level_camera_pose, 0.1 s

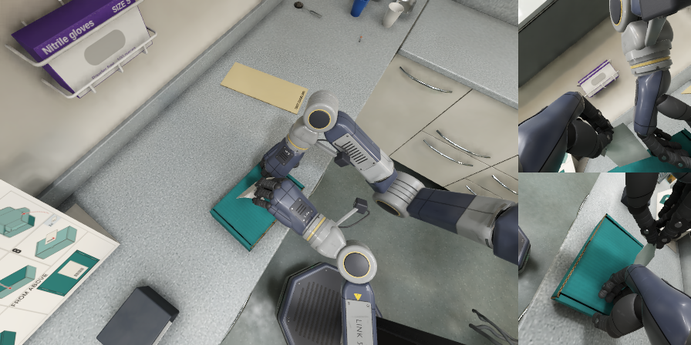R 105 602 263, 13 97 20, -73 23 -65, 24, tips 15 27 125, 21 66 125, 4 66 125, -12 68 122, -27 70 109. L 47 505 186, -53 69 48, 52 72 -46, 0, tips 14 -42 123, 21 -49 125, 4 -52 125, -11 -42 119, -28 -49 109. Base. Camera 694, 6 91 40, 100 -6 0
R526651316513597520427523435024t500500500i500500500m500500500r500500500l500500500 L512626296447569548552572454000t500500500i500500500m500500500r500500500l500500500 B500500500

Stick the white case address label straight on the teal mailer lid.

R528647318513597521428524435029i500510502 L512627297448569550552572454000t505466481i497529483m501515491r499500501
